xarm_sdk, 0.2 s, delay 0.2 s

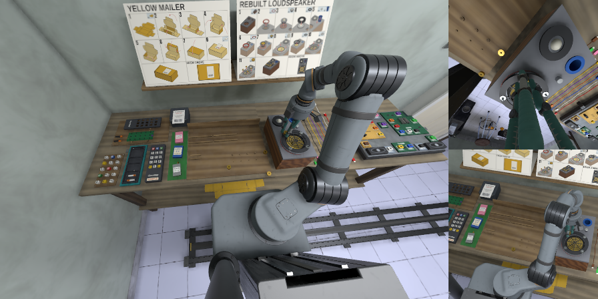R 466 -212 993, -1 0 -100, 100 -9 -1, 23. Base. Camera 8 162 1613, 52 -5 -85, -10 -100 0
arm.set_servo_cartesian([465.7, -211.9, 993.1, -179.5, 0.1, 84.6])
arm.set_gripper_position(152)
base.move(0.0, 0.0, 0.0)

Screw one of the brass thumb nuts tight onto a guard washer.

arm.set_servo_cartesian([466.6, -211.9, 993.3, -179.8, 0.6, 33.1])
arm.set_gripper_position(86)
base.move(0.0, -0.1, 0.0)
